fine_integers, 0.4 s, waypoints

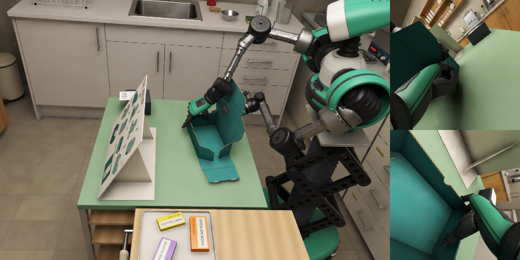R 553 -49 842, -2 -33 -94, 94 32 -13, 70, tips 15 -10 124, 24 111 122, 6 40 64, -10 37 57, -21 37 55. L 450 -97 807, 46 21 -86, -81 -30 -51, 0, tips 33 -78 94, 29 -111 121, 5 -40 63, -10 -37 59, -22 -37 54. Base. Camera 572 1133 1683, -1 -80 -60, -99 -5 9
55330,-4938,84222,16830,24081,-4263,7039,1517,-993,12371,2398,11100,12216,587,3991,6371,-962,3694,5716,-2112,3734,5451,45040,-9699,80721,-21909,15051,-3720,0,3268,-7825,9402,2863,-11123,12084,547,-4048,6344,-995,-3732,5911,-2214,-3730,5448,0,0,0

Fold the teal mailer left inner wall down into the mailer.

54994,-5179,83616,16656,24456,-4602,6720,866,-693,12383,2449,11185,12171,589,4000,6373,-977,3949,6142,-2024,3672,5498,44692,-9993,80809,-22030,14969,-3865,0,3267,-7822,9397,2651,-11148,12074,546,-4049,6333,-959,-3768,5957,-2197,-3734,5441,5,9,4
